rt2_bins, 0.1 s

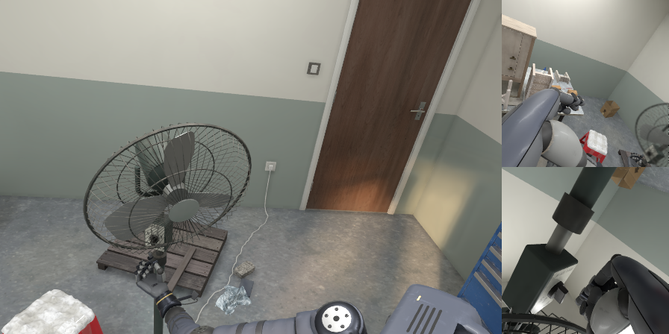R 533 -680 964, 24 -40 88, 65 -61 -46, 0, tips 21 44 80, 18 44 123, 6 44 75, -10 40 66, -22 39 60. L 438 96 1428, 2 -90 -43, -100 1 -8, 96, tips 15 12 123, 21 -106 124, 4 -106 125, -13 -107 122, -28 -104 102. Camera 412 254 1864, -16 -86 -49, -99 11 13

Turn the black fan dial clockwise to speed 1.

0 124 134 118 128 128 128 255 128 128 128 128 128 128 128 128 128 128 128 128 128 128 128 128 128 128 128 128 128 0 128 128 128 128 128 128 128 128 128 128 128 128 128 128 128
